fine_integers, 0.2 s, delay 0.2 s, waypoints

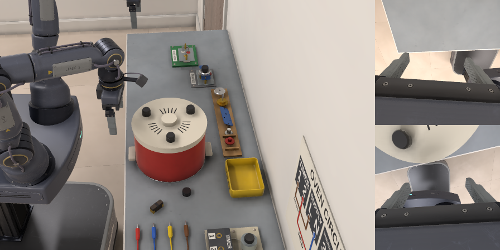R 357 -119 183, 0 0 -100, 0 -100 0, 110. L 342 465 176, 0 0 -100, 0 -100 0, 110. Base. Camera 623 -1210 1164, -4 74 -68, 100 5 0
35738,-11941,18303,31402,3,-35,11000,34246,46472,17578,31397,-8,-32,11000,0,0,0

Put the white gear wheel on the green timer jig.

35747,-11992,18244,31415,0,-18,11000,34261,46425,17576,31411,-6,-21,11000,278,-1261,-1409
